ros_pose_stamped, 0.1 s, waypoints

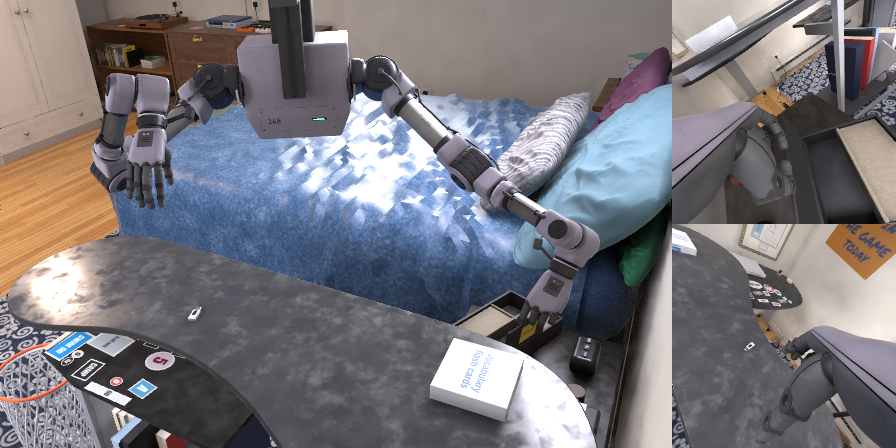R 420 -284 1081, 0 0 -100, 100 0 0, 96, tips 15 -12 123, 26 105 124, 5 106 125, -16 106 122, -40 102 103. L 491 547 734, -15 -11 -98, -77 63 5, 7, tips 15 -29 108, 22 -59 109, 5 -44 66, -12 -41 59, -27 -39 54. Base. Camera 1592 146 1621, -88 -4 -48, -1 100 -5
right_pose: {position: {x: 0.4195, y: -0.2836, z: 1.0813}, orientation: {x: 0.706, y: 0.708, z: 0.002, w: 0.000}}
right_gripper: {position: 0.0960}
right_thumb: {thumb_x: 0.0150, thumb_y: -0.0120, thumb_z: 0.1231}
right_index: {index_x: 0.0259, index_y: 0.1054, index_z: 0.1244}
right_middle: {middle_x: 0.0050, middle_y: 0.1063, middle_z: 0.1253}
right_ring: {ring_x: -0.0161, ring_y: 0.1062, ring_z: 0.1217}
right_little: {little_x: -0.0397, little_y: 0.1020, little_z: 0.1032}
left_pose: {position: {x: 0.4913, y: 0.5465, z: 0.7335}, orientation: {x: 0.428, y: -0.899, z: 0.019, w: 0.094}}
left_gripper: {position: 0.0072}
left_thumb: {thumb_x: 0.0151, thumb_y: -0.0292, thumb_z: 0.1080}
left_index: {index_x: 0.0220, index_y: -0.0592, index_z: 0.1092}
left_middle: {middle_x: 0.0050, middle_y: -0.0436, middle_z: 0.0665}
left_ring: {ring_x: -0.0116, ring_y: -0.0412, ring_z: 0.0592}
left_little: {little_x: -0.0275, little_y: -0.0391, little_z: 0.0538}
base: {forward: 0.0000, left: 0.0000, turn_left: 0.000}

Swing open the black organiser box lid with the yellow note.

right_pose: {position: {x: 0.4197, y: -0.2837, z: 1.0814}, orientation: {x: 0.707, y: 0.708, z: 0.002, w: 0.000}}
left_pose: {position: {x: 0.4913, y: 0.5465, z: 0.7335}, orientation: {x: 0.429, y: -0.899, z: 0.020, w: 0.086}}
left_gripper: {position: 0.0000}
left_thumb: {thumb_x: 0.0158, thumb_y: -0.0324, thumb_z: 0.1070}
left_index: {index_x: 0.0221, index_y: -0.0568, index_z: 0.1078}
left_middle: {middle_x: 0.0050, middle_y: -0.0436, middle_z: 0.0673}
left_ring: {ring_x: -0.0115, ring_y: -0.0412, ring_z: 0.0602}
left_little: {little_x: -0.0271, little_y: -0.0375, little_z: 0.0552}
base: {forward: 0.0001, left: -0.0001, turn_left: 0.000}
